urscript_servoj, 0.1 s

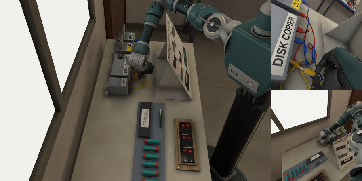R joints 36 92 -79 116 -112 88 2, 208 -470 53, 2 -3 -100, -86 -51 0, 0, tips 17 36 106, 19 52 108, 7 44 66, -10 42 59, -21 40 53. Torso joints 740. Base. Camera 826 384 1012, -39 -58 -71, -83 56 1
servoj([0.6240, 1.6028, -1.3801, 2.0200, -1.9529, 1.5409, 0.0383])
rq_move(255)
set_thumb([0.017, 0.036, 0.106])
set_index([0.019, 0.052, 0.108])
set_middle([0.007, 0.044, 0.066])
set_ring([-0.010, 0.042, 0.059])
set_little([-0.021, 0.040, 0.053])
set_torso([0.740])
set_base([0.000, 0.000, 0.0000])

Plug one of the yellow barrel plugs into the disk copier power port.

servoj([0.5992, 1.6064, -1.3926, 2.0338, -2.0684, 1.5064, -0.0695])
set_thumb([0.018, 0.041, 0.104])
set_index([0.020, 0.048, 0.106])
set_middle([0.007, 0.045, 0.066])
set_ring([-0.010, 0.042, 0.058])
set_little([-0.021, 0.041, 0.053])
set_base([0.000, 0.000, 0.0002])
